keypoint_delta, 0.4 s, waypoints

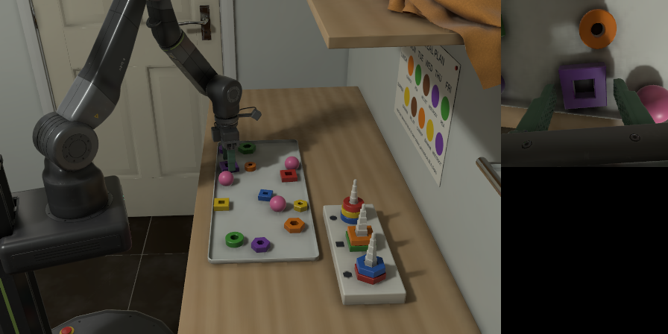R -86 787 1406, 0 100 0, 25 0 -97, 62. Base. Camera 1619, -1 50 87, 100 3 0

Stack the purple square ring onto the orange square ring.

R499512499501501501501501501
